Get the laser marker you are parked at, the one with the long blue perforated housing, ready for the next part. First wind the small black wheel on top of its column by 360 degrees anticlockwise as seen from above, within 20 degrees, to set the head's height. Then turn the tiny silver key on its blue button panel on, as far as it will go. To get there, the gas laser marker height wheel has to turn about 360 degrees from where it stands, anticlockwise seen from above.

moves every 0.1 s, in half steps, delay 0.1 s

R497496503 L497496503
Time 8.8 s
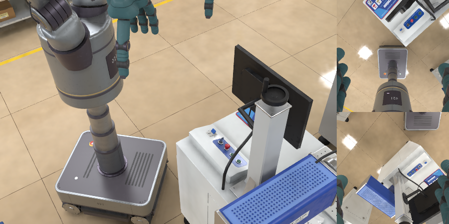C546 R462689513500600500523500597202t500381732i537616735m500616735r463616735e362588564 L533703613500600500478500402202t500620732i537383734m500383734r463383734e451597687

Ri500504499r500504499
Ri500517493r500517493
Ri500527487r500527487
Ri500531483r500531483
Ri500522486r500522486
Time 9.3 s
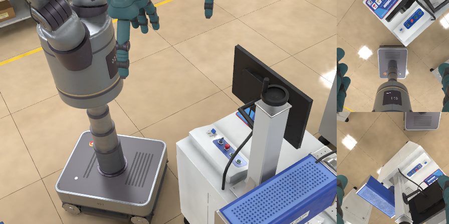C546 R462689512500600500523500597202t500381732i537633728m500616735r463633728e362588564 L533703613500600500478500402202t500620732i537383734m500383734r463383734e451597687

Ri500520485r500520485
Ri500513489r500513489
hold
Rt500501500
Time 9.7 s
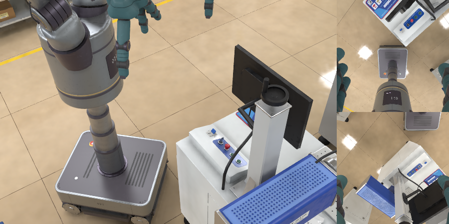C546 R462689513500600500523500597202t500380732i537662709m500616735r463662709e362588564 L533703613500600500478500402202t500620732i537383734m500383734r463383734e451597687

R503498505500506500500t500506500m500494500
R512498503498516500500t500511500m500489500
R524500503498528498500t500511500m500489500
R533500501498538498500t500509499m500489499 L499498504
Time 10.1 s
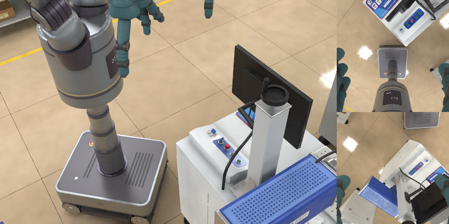C546 R464689512501600500530500595190t500389732i537659712m500607735r463659712e363588563 L533703613500600500478500402202t500620732i537383734m500383734r463383734e451597687

R541502501500548498500t500507499m500489499
R547504500500556498500t500506500m500489500
R551506501500560498500t500507500m500488500
R551504501499562496500t500508500m500487500
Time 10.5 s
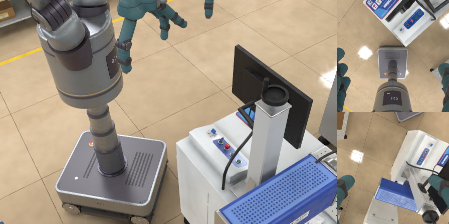C546 R473691512501600500562500578167t500398732i537659712m500593735r463659712e369589558 L533703613500600500478500402202t500620732i537383734m500383734r463383734e451597687

R551504501499562496500t500508500m500488500
R551504501499560494500t500508500m500488500
R553504502501560494500t500508500m500488500
R553504502501560494500t500509500m500488500
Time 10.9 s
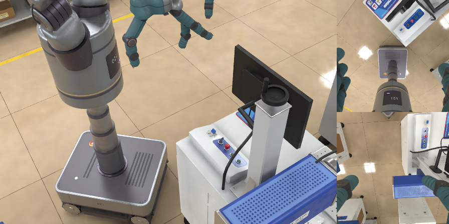C546 R483692511502600499588499548144t500406732i537659712m500579734r463659712e376592553 L533703613500600500478500402202t500620732i537383734m500383734r463383734e451597687

R553504500501560494500t500510499m500488500
R551504499499560494500t500510499m500488500
R551504501501560494500t500510500m500488500
R551504501501560494500t500511500m500488500
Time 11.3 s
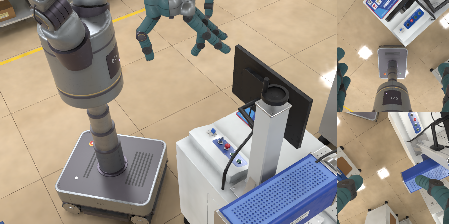C546 R494694510504600498600496505118t500417732i537659712m500564734r463659712e385595549 L533703613500600500478500402202t500620732i537383734m500383734r463383734e451597687

R553504502501560494500t500511500m500488500
R553504502501560494500t500510500m500495500
R553504502501560494500t500511500m500495500
R551504501502560492500t500512500m500496500
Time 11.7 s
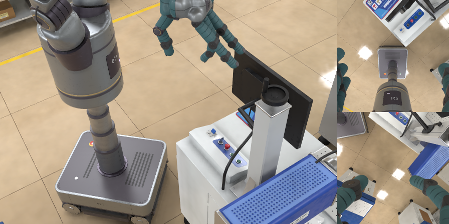C546 R507696510505600498589495456092t500430732i537659712m500551734r463659712e394598546 L533703613500600500478500402202t500620732i537383734m500383734r463383734e451597687

R551504501502560492500t500512500
R551504499502560492500t500512500
R551506499501560494500t500506500
R551506501502560492500t500504499i500504497m500491498r500504497
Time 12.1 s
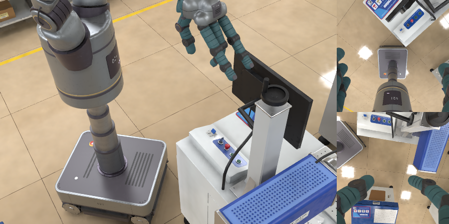C546 R517697509506600497565494425076t500443732i537659712m500547735r463659712e403601544 L533703614500600500478500402202t500620732i537383734m500383734r463383734e450597687

R553506502502560492500t500502500i500506495m500499500r500506495
R551504501502560492500t500505500e548524494
R553504502504560493500m500504501
R551504499504560493500t500504500i500500499m500494499r500500499
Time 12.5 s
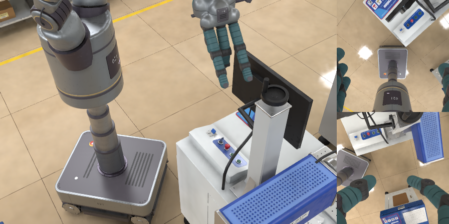C546 R530699509508600496521494402069t500448732i537663708m500545734r463663708e413605544 L533703614500600500478500402202t500620732i537383734m500383734r463383734e450597687

R553504500504560493500t500502500i500502498m500501500r500502498
R553506502504560491500i500504496r500504496
R553506502502560490500i500504496r500504496
R553504502502560492500i500505495r500505495
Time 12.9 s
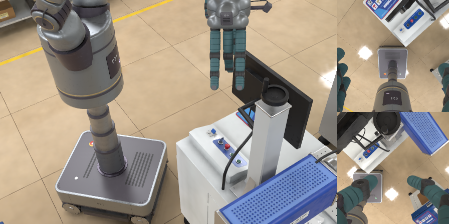C546 R541701508509599496476498403066t500451732i537661710m500545734r463661710e424610545 L533703613500600500478500402202t500620732i537383734m500383734r463383734e450597687

R553504502504560493500
R551506499504560493500i500504496r500504496
R551506499504560491500i500504496r500504496
R553506502504560491500
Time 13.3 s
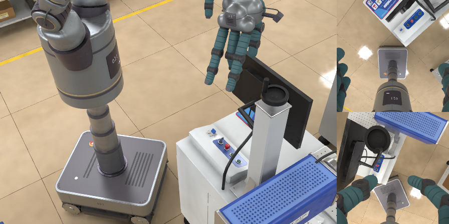C546 R552703507510599495437503423067t500451732i537659711m500546734r463659711e434616547 L533703614500600500478500402202t500620732i537383734m500383734r463383734e450597687

R551504499504560491500i500504496r500504496
R553504502504558493500
R549504501504556493500i500504496r500504496
R547506502504552493500i500504496r500504496
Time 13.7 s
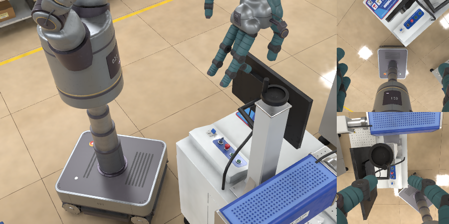C546 R563704506512599495410509457067t500451732i537657713m500546734r463657713e445623550 L533703614500600500478500402202t500620732i537383734m500383734r463383734e450597687

R539504501502546492500i500504496r500504496
R533502501502538492500i500504496r500504496
R524500503501528494500i500504497r500504497
R516498504501520496500i500505495r500505495
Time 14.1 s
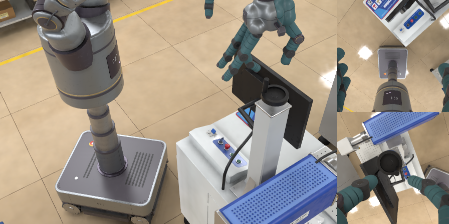C546 R571706506514599494402513486067t500451732i537654715m500546734r463654715e454631553 L534703613500600500478500402202t500620732i537383734m500383734r463383734e450597687

R509498504501512496500i500507494r500507494
Ri500506494r500506494
Ri500507494r500507494
hold
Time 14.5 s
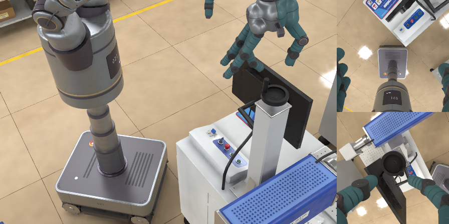C546 R574706506515599493401514496067t500451732i537655714m500546734r463655714e457634553 L533703613500600500478500402202t500620732i537383734m500383734r463383734e450597687

hold
R497496505i500506494r500506494
Ri500506494r500506494
R494494507
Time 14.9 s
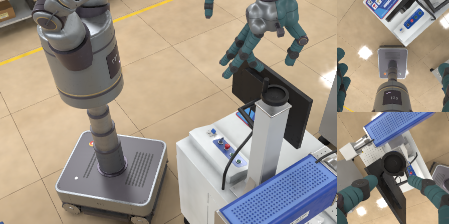C546 R574706506515599493401515496067t500451732i537658712m500546734r463658712e457633553 L533703614500600500478500402202t500620732i537383734m500383734r463383734e450597687

Ri500507494r500507494
R494492507
Ri500506494r500506494
hold
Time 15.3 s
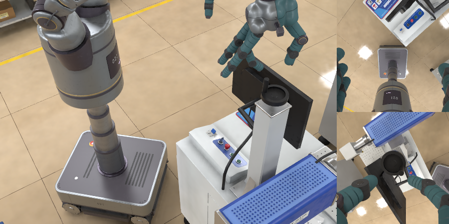C546 R574706506515599493401515496067t500451732i537663708m500546734r463663708e456633553 L533703613500600500478500402202t500620732i537383734m500383734r463383734e450597687

Ri500502498r500502498
R495498505500500502500t500504500i500504496m500496500r500504496
R493500511502500502500
R493506515505500503500t500504500m500496500
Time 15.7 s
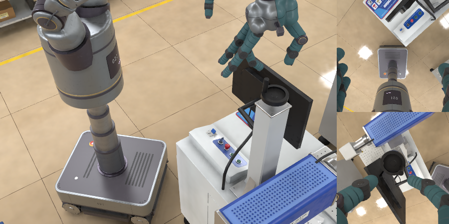C546 R573706506514599493401514496064t500452732i537660711m500544734r463660711e456633554 L533703613500600500478500402202t500620732i537383734m500383734r463383734e450597687

R492510519507500506500t500504500m500496500
R491514521507500506500t500504500m500496500
R493516521507500506500t500504500m500496500
R489516520505500505500t500504500m500496500
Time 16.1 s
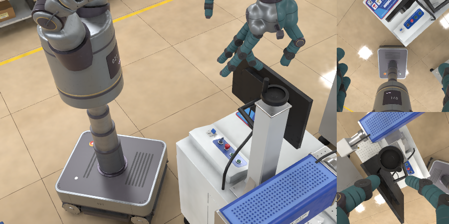C546 R573709509511599498401511496054t500457731i537659712m500539734r463659712e459636553 L533703613500600500478500402202t500620732i537383734m500383734r463383734e450597687

R490518518505500503500t500504500m500496500
R492518517505500503500t500504500m500496500
R493520515505500503500t500504500m500496500
R493522513503498503500t500504500m500496500
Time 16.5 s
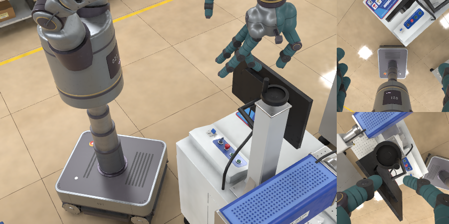C546 R572712512509600501400509497046t500461731i537659712m500535734r463659712e460638553 L533703614500600500478500402202t500620732i537383734m500383734r463383734e450597687

R493524511503500503500t500504500m500496500
R494522509t500504500m500496500
R494520509502500500500t500504500m500496500
R494520509502498500500t500504501m500496501e508522490
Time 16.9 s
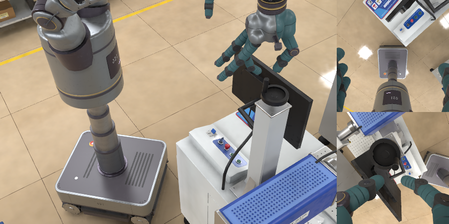C546 R571718514507600504400507497036t500466731i537659712m500530734r463659712e460640552 L533703613500600500478500402202t500620732i537383734m500383734r463383734e450597687

R494522509t500504501m500496501e511522488
R495522505t500504500m500495500
R497522505t500505500m500494500
R497520505500500500500t500505500m500494500
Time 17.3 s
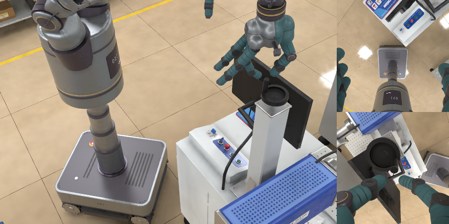C546 R571724514506600505400506496025t500471732i537659712m500525735r463658712e460640550 L533703613500600500478500402202t500620732i537383734m500383734r463383734e450597687

R497518505t500505500m500495500
R497514503t500505500m500494500
R495510503t500505500m500494500
R494504501t500505500m500494500
